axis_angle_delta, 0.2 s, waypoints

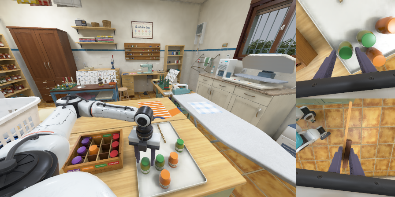R 339 -300 296, 0 -1 -100, 73 -69 0, 19. L 339 296 72, 0 0 -100, 56 -83 0, 58. Base. Head 46 25. Camera 134 66 544, 63 65 -42, 72 -70 0

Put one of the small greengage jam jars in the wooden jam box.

right position: 0.0 0.0 0.0; gripper: 0.0
left position: 0.0 0.0 0.0; gripper: 1.8
base: 0.0 0.0 0.0
head: -0.1 0.1
